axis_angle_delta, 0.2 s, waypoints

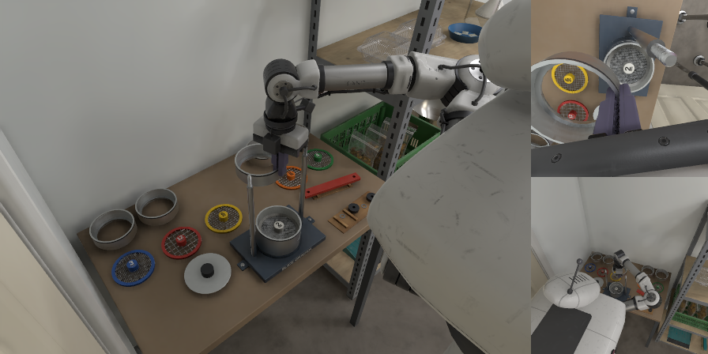R 611 -22 236, 0 1 -100, -95 -32 0, 3. Base. Camera 120 394 809, 58 -44 -68, -62 -79 -2

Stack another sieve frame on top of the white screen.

position: -5.0 0.1 -0.8; rotation: 0.57 0.80 -0.21 0.4; gripper: 0.0
